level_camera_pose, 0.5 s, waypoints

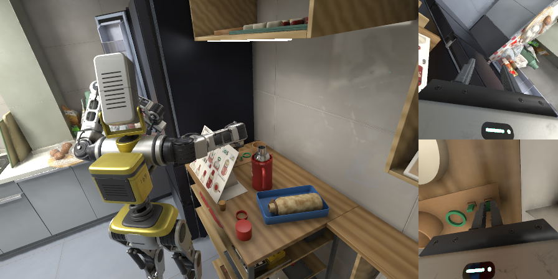R 82 760 1187, 0 100 0, -93 0 -38, 12. L -371 461 1085, -40 70 59, -75 -62 22, 58. Base. Camera 1630, -5 46 89, 99 12 0
R521690547500600500407500462012 L407615521460570559425438522058 B500500500

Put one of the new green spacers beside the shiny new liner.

R531651537500600500412500453000
